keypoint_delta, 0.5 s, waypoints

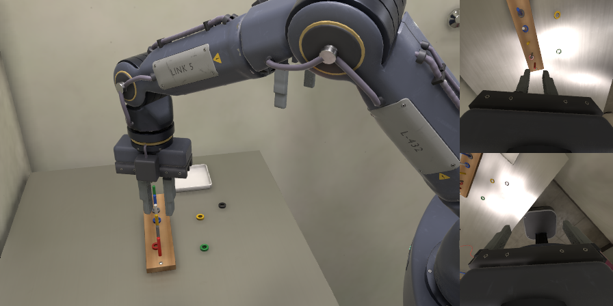R 124 322 795, 0 100 0, 56 0 83, 110. L -117 449 602, 0 100 0, 99 0 -14, 26. Camera 1411, 0 50 87, 100 0 0

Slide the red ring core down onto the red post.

R500500500 L487538513499501496501500505
